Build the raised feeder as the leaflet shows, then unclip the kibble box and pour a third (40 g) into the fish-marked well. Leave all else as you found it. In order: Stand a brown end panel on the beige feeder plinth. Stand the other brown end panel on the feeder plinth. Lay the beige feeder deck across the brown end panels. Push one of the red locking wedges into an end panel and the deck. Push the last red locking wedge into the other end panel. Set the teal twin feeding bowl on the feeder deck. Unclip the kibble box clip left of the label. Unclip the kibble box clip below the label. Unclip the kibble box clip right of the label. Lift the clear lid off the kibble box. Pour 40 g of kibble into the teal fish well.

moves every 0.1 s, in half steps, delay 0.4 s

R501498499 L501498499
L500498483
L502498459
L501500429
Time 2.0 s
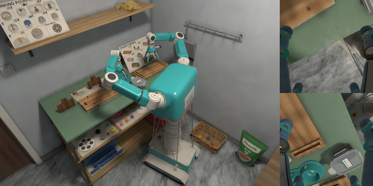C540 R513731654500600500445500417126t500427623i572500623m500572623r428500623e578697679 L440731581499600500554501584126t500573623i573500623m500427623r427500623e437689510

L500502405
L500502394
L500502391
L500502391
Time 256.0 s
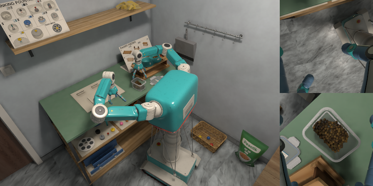C540 R483754623501600499427501569126t500416617i584500617m500584616r416500617e549709652 L433736515500600501533499594066t500540620i595500610m500460620r405500610e425701445

R571464504501500499500
R549474502
R524486502
hold
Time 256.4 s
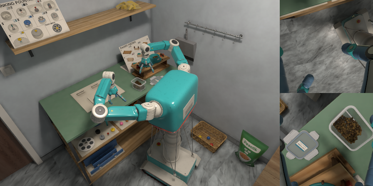C540 R501741624499600499427500569126t500416617i584500617m500584616r416500617e565703655 L434736515500600500533499594066t500540620i595500610m500460620r405500610e425701445

hold
hold
hold
hold
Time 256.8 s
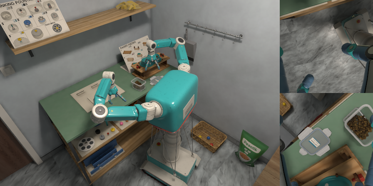C540 R512736625500600500427500569126t500416617i584500617m500584616r416500617e576699654 L434736515500600501533499594066t500540620i595500610m500460620r405500610e425701445

hold
R499498499
hold
hold
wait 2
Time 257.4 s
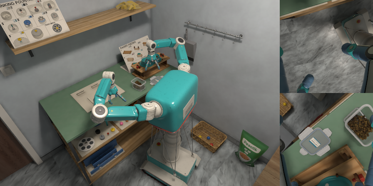C540 R512736625500600500427500569126t500416617i584500617m500584616r416500617e576699654 L434736515500600501533499594066t500540620i595500610m500460620r405500610e425701445

hold
hold
hold
hold
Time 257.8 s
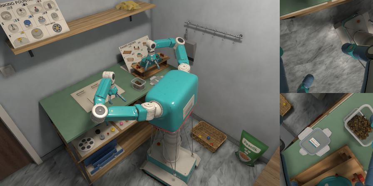C540 R511736625500600500427500569126t500416617i584500617m500584616r416500617e575699654 L434736515500600501533499594066t500540620i595500610m500460620r405500610e425701445

hold
hold
hold
hold
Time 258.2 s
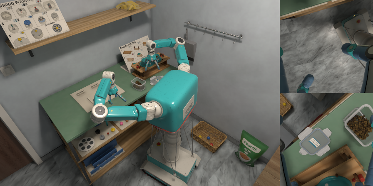C540 R511736625500600500427500569126t500416617i584500617m500584616r416500617e575699654 L434736515500600501533499594066t500540620i595500610m500460620r405500610e425701445

done
